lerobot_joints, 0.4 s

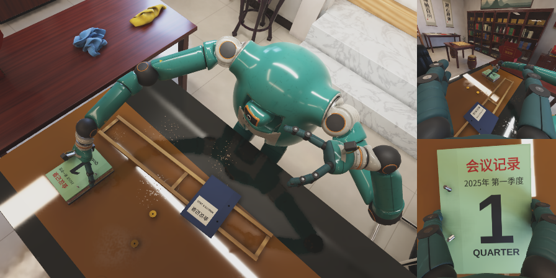R joints 75 59 -55 47 -103 55 -79, 700 -463 795, 44 -3 -90, -12 -99 -3, 126, tips 0 -83 140, 12 80 143, -12 81 142. L joints 49 66 31 136 -81 62 -70, 390 172 1280, 58 -81 -7, -81 -58 6, 126, tips 0 75 145, 12 -74 147, -12 -74 147. Torso joints 435. Base. Camera 816 162 1904, -45 -25 -86, -61 79 9
{"right_j1.pos": 74.8, "right_j2.pos": 58.6, "right_j3.pos": -54.9, "right_j4.pos": 46.9, "right_j5.pos": -102.6, "right_j6.pos": 54.5, "right_j7.pos": -78.7, "right_grip.pos": 100, "right_thumb_x.pos": 0.0, "right_thumb_y.pos": -83.4, "right_thumb_z.pos": 140.0, "right_index_x.pos": 11.5, "right_index_y.pos": 79.9, "right_index_z.pos": 142.7, "right_middle_x.pos": -11.5, "right_middle_y.pos": 81.2, "right_middle_z.pos": 141.5, "left_j1.pos": 49.5, "left_j2.pos": 65.9, "left_j3.pos": 30.6, "left_j4.pos": 136.1, "left_j5.pos": -81.3, "left_j6.pos": 62.3, "left_j7.pos": -70.2, "left_grip.pos": 100, "left_thumb_x.pos": 0.0, "left_thumb_y.pos": 75.1, "left_thumb_z.pos": 145.4, "left_index_x.pos": 11.5, "left_index_y.pos": -74.1, "left_index_z.pos": 146.5, "left_middle_x.pos": -11.5, "left_middle_y.pos": -74.1, "left_middle_z.pos": 146.5, "t1.pos": 435.2, "forward.pos": 0.0, "left.pos": 0.0, "turn_left.pos": 0.0}

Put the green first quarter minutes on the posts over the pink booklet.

{"right_j1.pos": 74.7, "right_j2.pos": 58.7, "right_j3.pos": -55.6, "right_j4.pos": 47.7, "right_j5.pos": -104.2, "right_j6.pos": 53.8, "right_j7.pos": -76.8, "right_grip.pos": 100, "right_thumb_x.pos": 0.0, "right_thumb_y.pos": -60.7, "right_thumb_z.pos": 147.8, "right_index_x.pos": 11.5, "right_index_y.pos": 61.7, "right_index_z.pos": 149.2, "right_middle_x.pos": -11.5, "right_middle_y.pos": 64.9, "right_middle_z.pos": 147.9, "left_j1.pos": 49.6, "left_j2.pos": 66.0, "left_j3.pos": 30.6, "left_j4.pos": 136.1, "left_j5.pos": -81.3, "left_j6.pos": 62.2, "left_j7.pos": -70.2, "left_grip.pos": 100, "left_thumb_x.pos": 0.0, "left_thumb_y.pos": 75.2, "left_thumb_z.pos": 145.4, "left_index_x.pos": 11.5, "left_index_y.pos": -74.1, "left_index_z.pos": 146.5, "left_middle_x.pos": -11.5, "left_middle_y.pos": -74.1, "left_middle_z.pos": 146.5, "t1.pos": 435.5, "forward.pos": 0.1, "left.pos": -0.2, "turn_left.pos": 0.0}
